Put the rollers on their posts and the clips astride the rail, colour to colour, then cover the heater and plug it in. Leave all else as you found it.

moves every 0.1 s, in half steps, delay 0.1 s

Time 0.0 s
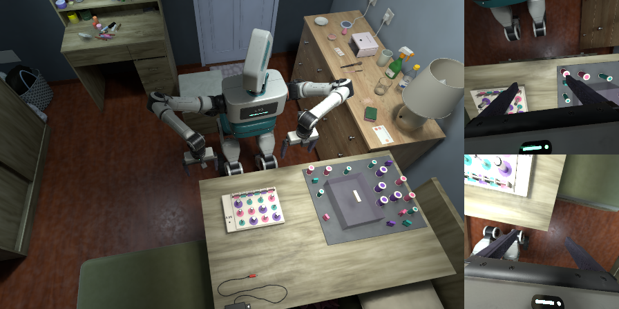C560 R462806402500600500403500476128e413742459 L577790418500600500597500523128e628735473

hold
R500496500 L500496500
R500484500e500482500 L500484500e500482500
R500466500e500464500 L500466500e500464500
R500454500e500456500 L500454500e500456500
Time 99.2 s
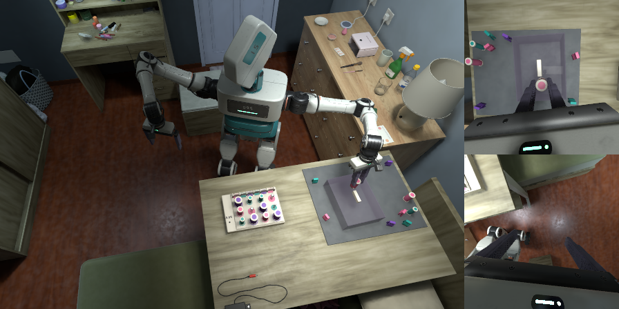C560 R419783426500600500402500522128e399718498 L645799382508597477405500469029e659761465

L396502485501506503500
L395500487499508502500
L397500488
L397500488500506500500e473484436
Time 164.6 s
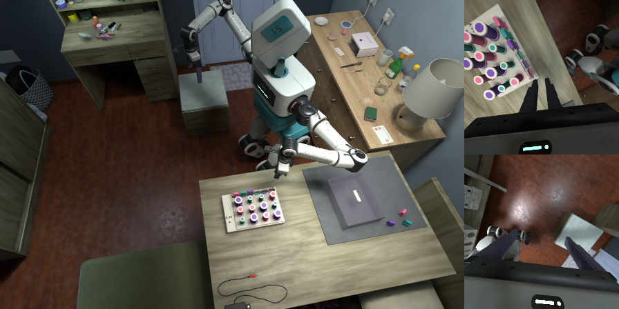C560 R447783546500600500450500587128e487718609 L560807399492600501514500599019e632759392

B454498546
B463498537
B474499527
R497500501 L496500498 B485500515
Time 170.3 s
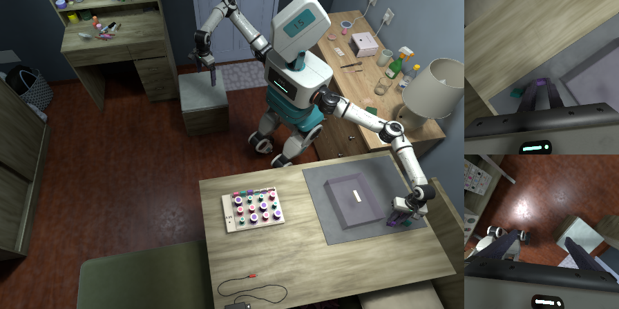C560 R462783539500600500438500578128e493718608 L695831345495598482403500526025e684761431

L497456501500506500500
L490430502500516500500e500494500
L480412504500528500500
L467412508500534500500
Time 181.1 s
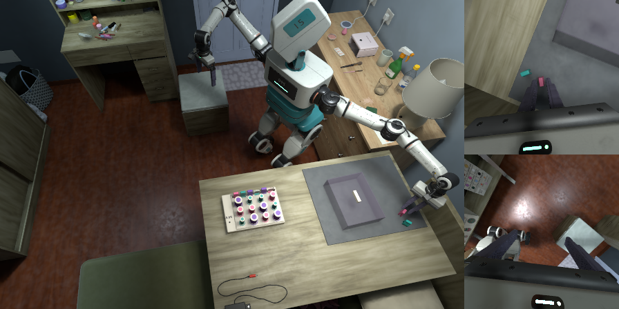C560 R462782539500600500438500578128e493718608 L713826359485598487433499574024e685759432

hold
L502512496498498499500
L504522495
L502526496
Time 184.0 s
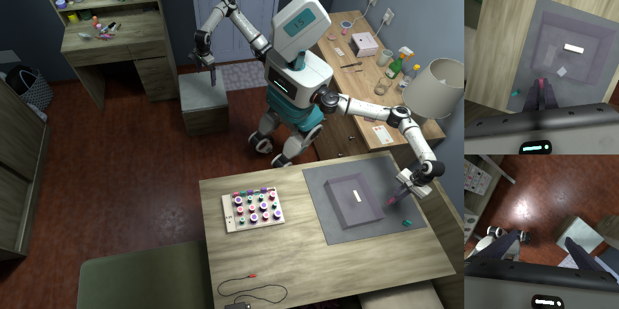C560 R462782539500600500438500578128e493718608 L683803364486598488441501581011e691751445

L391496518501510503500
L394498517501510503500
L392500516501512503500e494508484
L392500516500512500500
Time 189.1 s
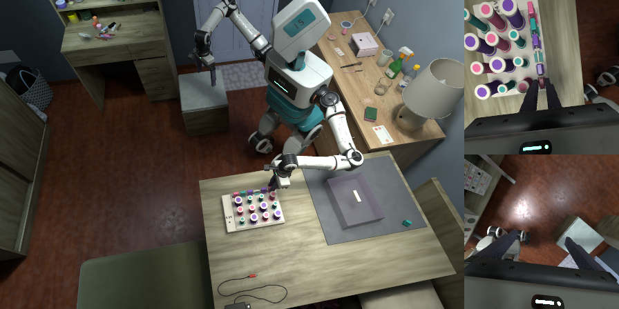C560 R462782539500600500438500578128e493718608 L548823387481598497483500599019e634771399

hold
L500500500
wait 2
L500480500
L503458499
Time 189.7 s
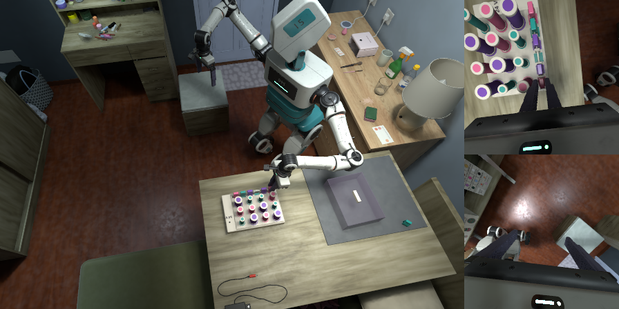C560 R462782539500600500438500578128e493718608 L548823387481598497483500599019e634771399

L515446496500494500500
L533444492500486500505
L564454482499476502500
L589468477499468502500
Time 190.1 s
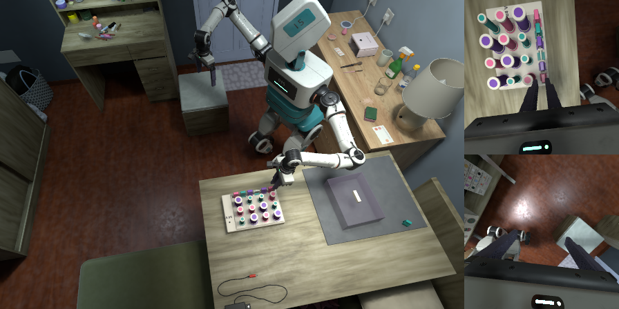C560 R462783539500600500438500578128e493718608 L552812386481598495478500597019e636768399

L602480474501464503500
L602486474501464503500
L599492475500464500500
L597496474500464500500
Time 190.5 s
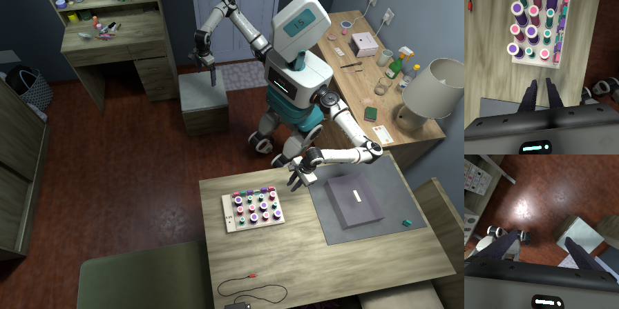C560 R462782539500600500438500578128e493718608 L573807380480598490453500588024e656763406

L595496475499462502500
L592498476497462501500
L591500478497464501500e553482550
L589500477497464501500e550484553
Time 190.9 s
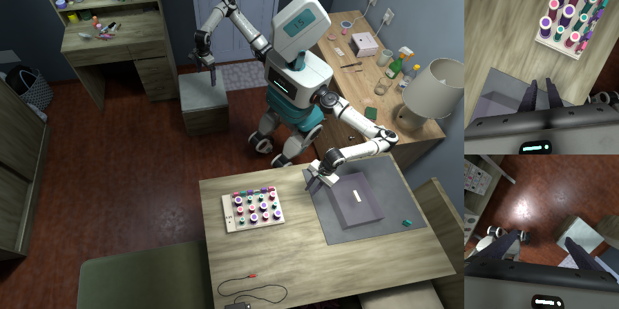C560 R462782539500600500438500578128e493718608 L592806375483597484432500573024e672756417

L589500477497464501500
L589500477498464499500
L587500476498462499500
L587500478497462501500
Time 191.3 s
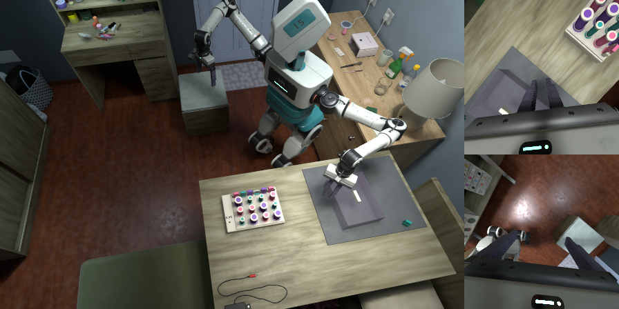C560 R462782539500600500438500578128e493718608 L615806369488597478413500549024e682752429

L587500478497464501500
L587498478498464499500e519494534
L586500479498464499500e516498530
L586500479497462501500
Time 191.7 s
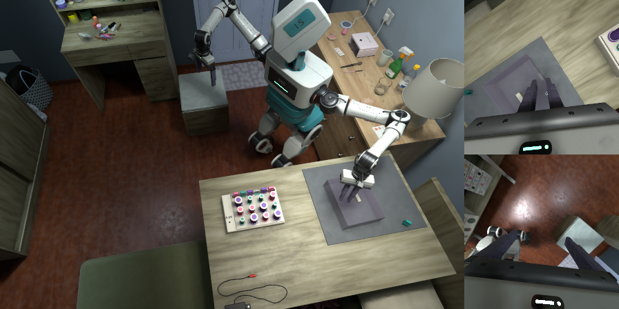C560 R462782539500600500438500578128e493718608 L634806364494596474402500522024e687749438

L588500479498462499500
L588500479496464498500
L588500479496464498500
L590498479498462499500e505502509
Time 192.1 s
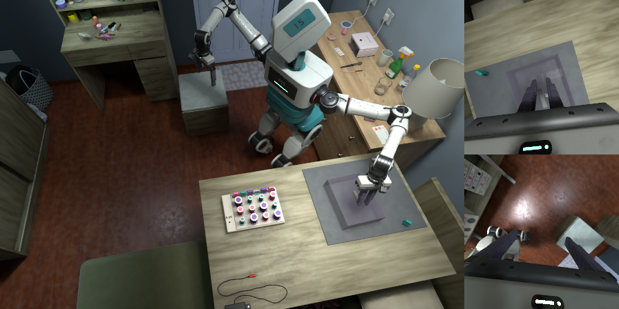C560 R462783539500600500438500578128e493718608 L654806359502596471400500493024e690747443

L590500479498462499500
L591502478496464498500
L593504478497464496500
L595506479497462496500
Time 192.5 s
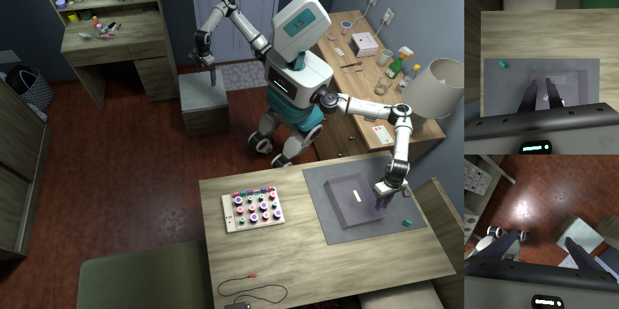C560 R462783539500600500438500578128e493718608 L674806354510595472406499465024e690747444

L597510478496464498500
L598516477496464498500
L600526478497464496500e488512470
L595536478497464496500e485520462
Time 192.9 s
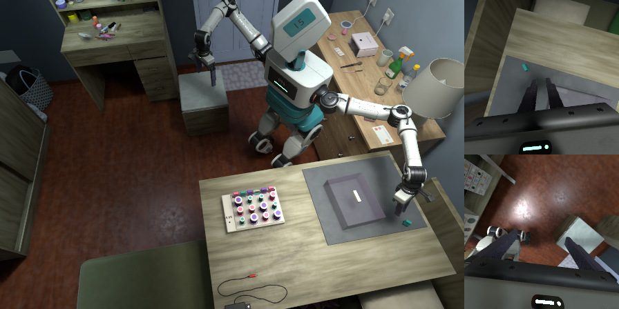C560 R462783539500600500438500578128e493718608 L696808349519595474420499440024e689747441

L582550482497466496500e484522463
L562562486497472496500
L535556492499480497500
L512542497499490497500
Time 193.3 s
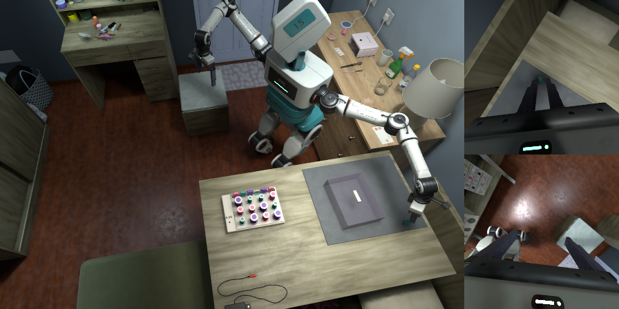C560 R462782539500600500438500578128e493718608 L714819345526594479438500421024e685751433

L503522499498496499500
hold
hold
hold
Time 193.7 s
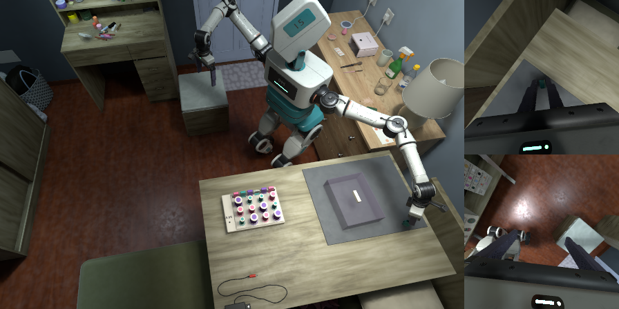C560 R462782539500600500438500578128e493718608 L716825345528594480442500418024e684753432

hold
L500502500500496500500
L499506502500492500500
L497516501500490500500
L497522501500490500500
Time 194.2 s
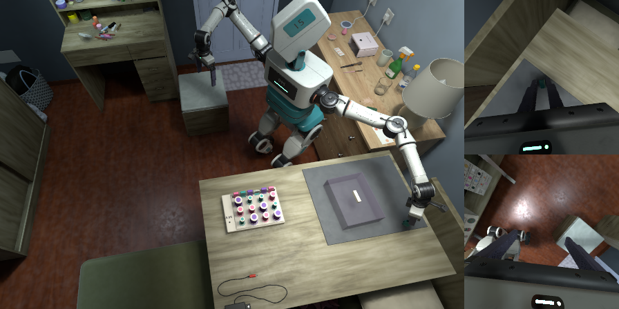C560 R462783539500600500438500578128e493718608 L716825345528594481445500417024e684753431

L497526501
L499526502
L500518500
L500508500
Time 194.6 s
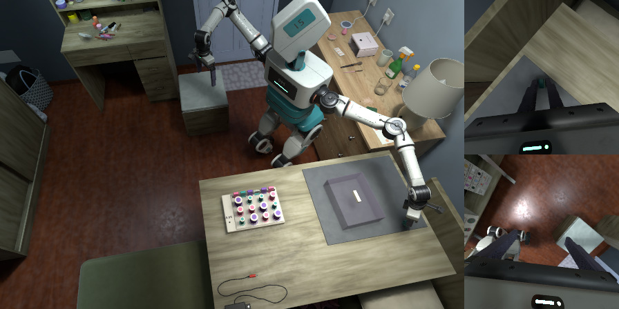C560 R462783539500600500438500578128e493718608 L715831345529594482449500414024e683754430

hold
hold
L500500500500500500476
hold
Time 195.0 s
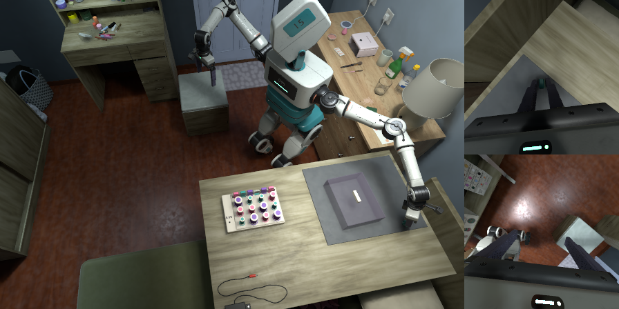C560 R462783539500600500438500578128e493718608 L715832345529594482448500414024e683754430

hold
hold
hold
hold
L498480499
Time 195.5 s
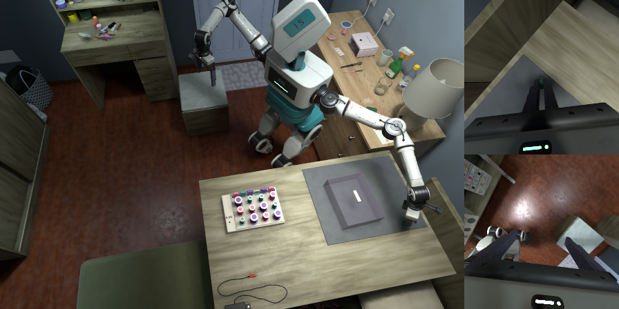C560 R462783539500600500438500578128e493718608 L715832345529594482449500414011e683754430

L496456500500504500500
L485434504503514499500e511490519
L469418505502524501500
L447420508500528500500
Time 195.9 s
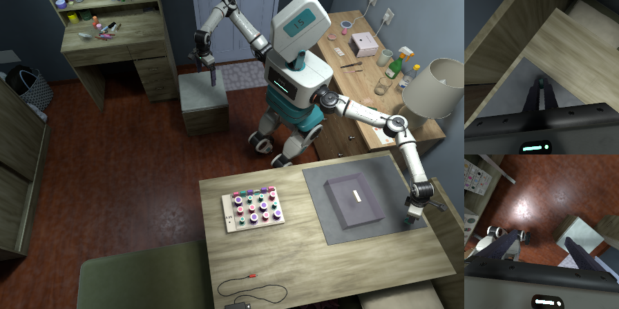C560 R462782539500600500438500578128e493718608 L713821345528594480442500418011e684752432

L427432513500530500500
L411450514500534500500
L403464517502534501500
L398476517502534501500
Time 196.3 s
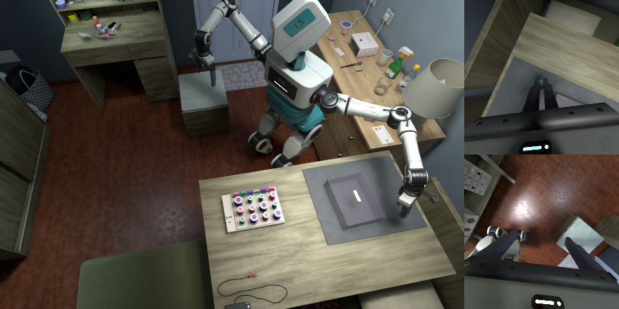C560 R462783539500600500438500578128e493718608 L696807348523594473424500435011e688747440

L397484519501536503500e506500514
L397490519501536503500e506508510
L398496517501536503500
L399500515502536501500
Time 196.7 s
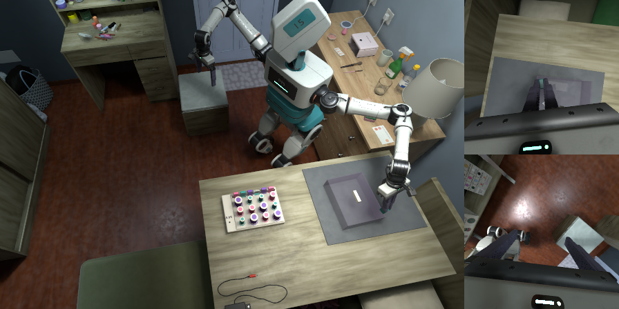C560 R462782539500600500438500578128e493718608 L673803352515594468409500458011e690746444

L401502516502536501500
L403500517501536503500
L404500518501536503500
L406500519502536501500e494512481
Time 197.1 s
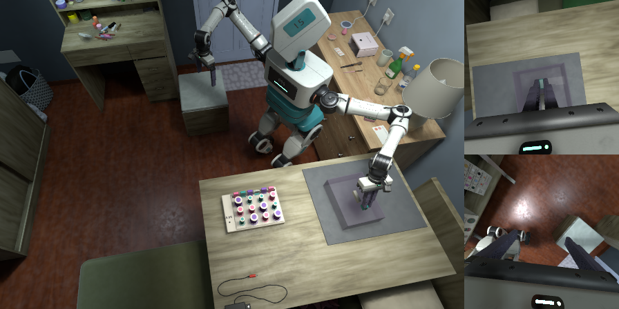C560 R462783539500600500438500578128e493718608 L651803356506594466401500484011e689746442

L406502519500536500500e490516475
L406502519500536500500
L406500519501536503500
L407500517501536503500
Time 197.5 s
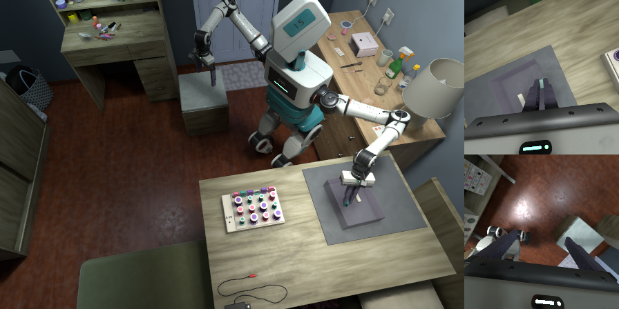C560 R462782539500600500438500578128e493718608 L630803361496594466401501513011e687749437

L407500517500536500500
L406500519500536500500
L406500519502536501500
L406500519502536501500
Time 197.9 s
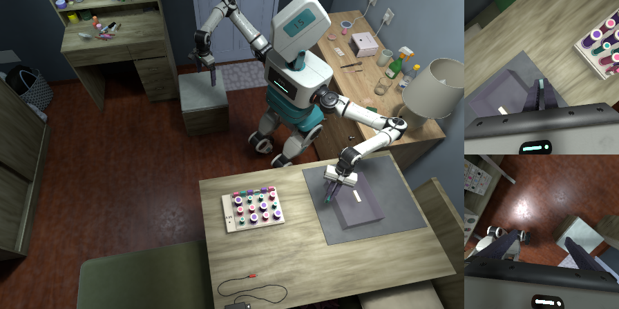C560 R462782539500600500438500578128e493718608 L609803365487594468408501540011e681751428

L405500521499536502500
L405500521499536502500
L404500520500536500500
L401500521500536500500
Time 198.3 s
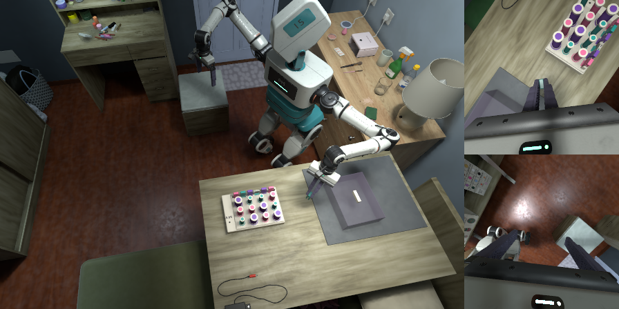C560 R462782539500600500438500578128e493718608 L588803370479594474423500564011e672756417

L402502523500536500500
L400500522499534502500
L398500522499534502500e420524459
L396500523500534500500e414518462
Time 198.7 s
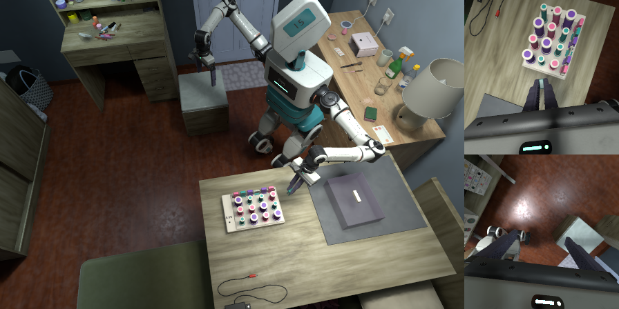C560 R462782539500600500438500578128e493718608 L566803375472594480443500582011e656763406

L396500523500534500500
L397502523499534502500
L400510522499532502500
L413526520499528502500
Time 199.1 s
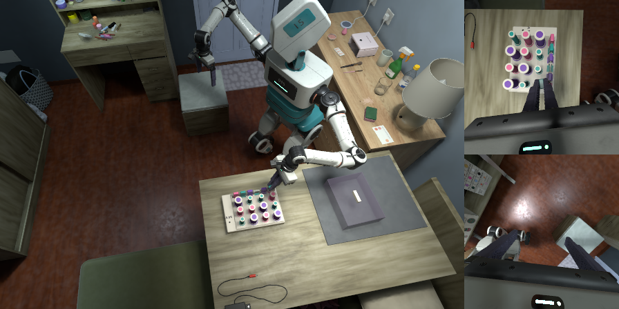C560 R462783539500600500438500578128e493718608 L543804381468594489467500594011e636767399

L430542517499524502500
L460546509501516503500
L485538504501508503500
L497520501
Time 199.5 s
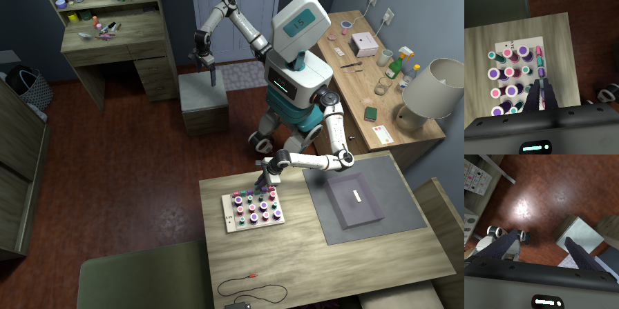C560 R462783539500600500438500578128e493718608 L530812384466594494482500598011e623771398

hold
hold
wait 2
L504510500
L507522499499500497500
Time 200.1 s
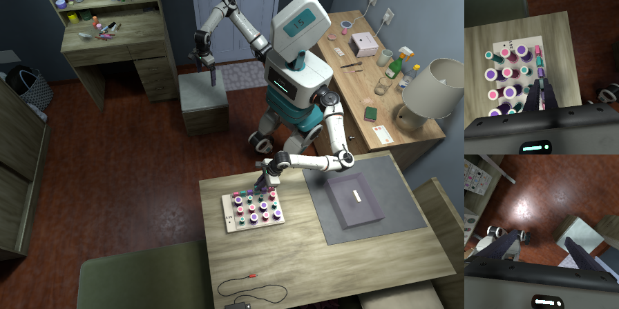C560 R462782539500600500438500578128e493718608 L530814384466594494482500598011e624772398

L505528498
L502530501500500500500
L503532499
L503544499
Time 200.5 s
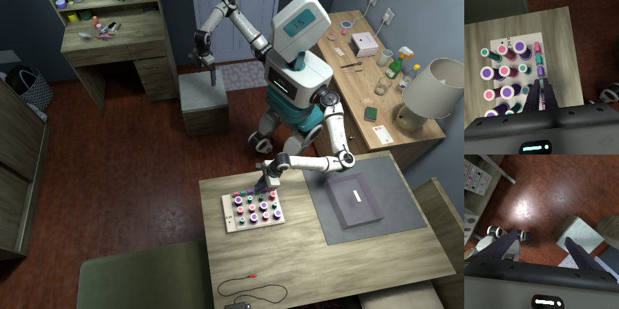C560 R462782540500600500438500578128e493718608 L530818384466594494482500598011e625773398

L503552499
L503550499
L504540500
hold
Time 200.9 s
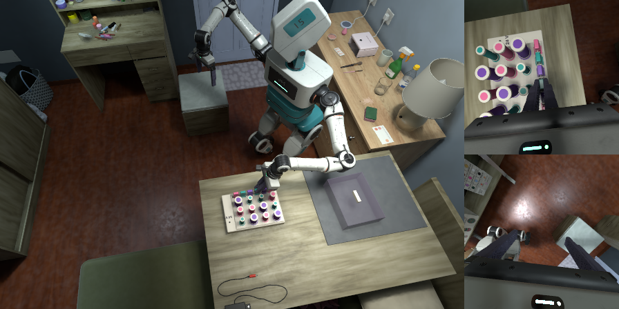C560 R462783540500600500438500578128e493718608 L530823384465593493482500598011e627775399

hold
L504516500
L504504500
L504502500
L504500500500500496510
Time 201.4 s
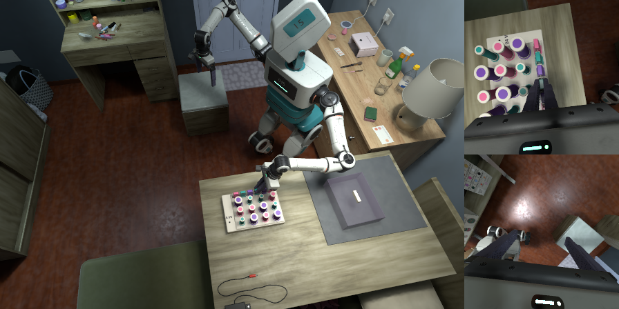C560 R462783539500600500438500578128e493718608 L530823384465594494482500598011e626775399

L504500500500500496508
hold
L504498500501500498500
hold
